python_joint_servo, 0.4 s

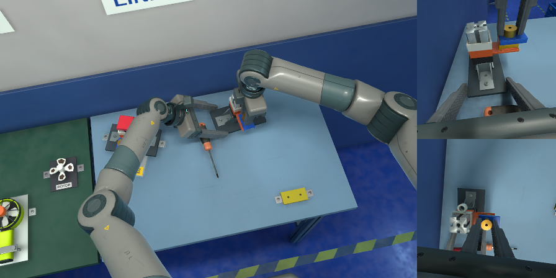R joints 69 9 -72 76 -116 96 151, 679 10 114, 6 1 -100, -100 -1 -6, 25. L joints 58 28 -72 59 -68 55 -75, 734 85 19, 8 -74 -66, -99 -11 0, 94. Torso joints 763. Base. Camera 154 213 1123, 43 -7 -90, -22 -98 -3
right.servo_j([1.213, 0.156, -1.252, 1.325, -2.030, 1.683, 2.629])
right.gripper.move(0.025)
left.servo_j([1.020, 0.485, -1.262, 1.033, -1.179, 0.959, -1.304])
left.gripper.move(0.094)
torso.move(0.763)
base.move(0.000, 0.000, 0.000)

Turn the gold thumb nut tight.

right.servo_j([1.214, 0.155, -1.254, 1.323, -2.028, 1.683, 2.616])
right.gripper.move(0.040)
left.servo_j([1.020, 0.485, -1.263, 1.032, -1.179, 0.960, -1.304])
left.gripper.move(0.088)
